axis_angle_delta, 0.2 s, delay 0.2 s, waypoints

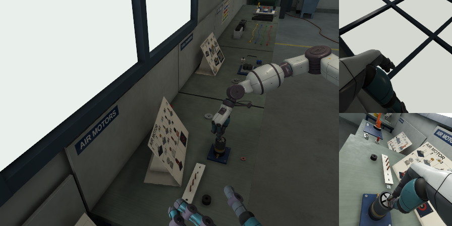R 673 -295 133, 2 9 -100, 47 88 9, 0, tips 21 44 154, 25 65 155, 9 56 79. L 570 455 600, 79 -59 17, -50 -77 -39, 119, tips 21 14 152, 30 -130 154, 6 -130 154. Base. Camera 525 738 1003, 32 -75 -58, -93 -37 -2

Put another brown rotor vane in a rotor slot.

right position: 0.0 0.0 0.0; rotation: -0.99 -0.10 0.13 0.1; gripper: 0.9; thumb: 0.0 -0.6 -0.1; index: -0.2 1.4 0.1; middle: 0.0 -0.2 0.8
left position: 0.0 0.0 0.0; rotation: -0.03 -0.19 0.98 0.1
base: 0.0 0.0 0.0
